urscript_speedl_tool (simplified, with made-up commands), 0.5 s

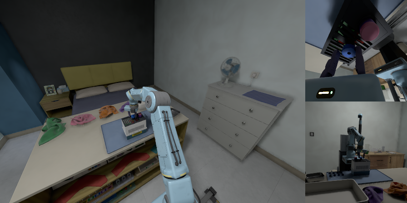R -145 533 680, 0 100 0, 99 0 -17, 42. Base. Camera 729, 0 50 86, 100 0 0

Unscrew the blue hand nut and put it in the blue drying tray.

speedl(in_tool([-0.019, 0.003, -0.001, 0.00, 0.00, 1.01]), a=5)
rq_move(108)
set_base([0.000, 0.000, 0.000])
